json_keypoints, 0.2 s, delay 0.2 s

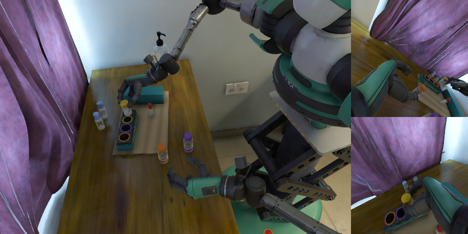R 582 -290 897, 59 50 -63, 63 -77 -2, 25, tips 15 25 125, 24 66 125, 6 66 125, -10 43 56, -22 42 51. L 457 34 881, 27 -93 -25, -96 -28 1, 54, tips 15 -12 125, 24 -82 126, 6 -81 125, -10 -40 66, -22 -39 59. Base. Camera 548 428 1508, -15 -68 -72, -96 27 -6
{"right": {"points": [511.3, -349.5, 973.3, 568.1, -271.9, 897.9, 596.8, -307.1, 897.1], "thumb": [15.3, 25.3, 124.5], "index": [23.7, 66.0, 125.3], "middle": [6.0, 65.5, 125.1], "ring": [-9.9, 42.6, 55.8], "little": [-22.1, 42.1, 50.6]}, "left": {"points": [424.7, 145.9, 910.3, 421.1, 23.8, 880.9, 492.6, 44.5, 880.5], "thumb": [14.7, -12.2, 124.6], "index": [24.0, -81.8, 125.8], "middle": [6.4, -81.4, 125.3], "ring": [-9.6, -40.2, 65.8], "little": [-21.5, -39.3, 59.3]}, "base": [0.0, 0.0, 0.000]}

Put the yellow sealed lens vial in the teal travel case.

{"right": {"points": [516.2, -356.5, 945.1, 581.6, -278.9, 879.3, 602.1, -301.5, 880.1], "thumb": [16.6, 39.3, 121.4], "index": [22.7, 58.9, 123.5], "middle": [5.6, 58.4, 122.6], "ring": [-10.0, 42.8, 55.7], "little": [-21.5, 41.3, 51.1]}, "left": {"points": [425.0, 146.1, 910.0, 421.4, 23.9, 880.7, 493.0, 44.7, 880.3], "thumb": [14.8, -12.2, 124.6], "index": [24.0, -82.5, 125.0], "middle": [6.4, -82.0, 125.7], "ring": [-9.7, -40.2, 65.6], "little": [-20.8, -39.4, 59.5]}, "base": [0.0, 0.1, 0.000]}
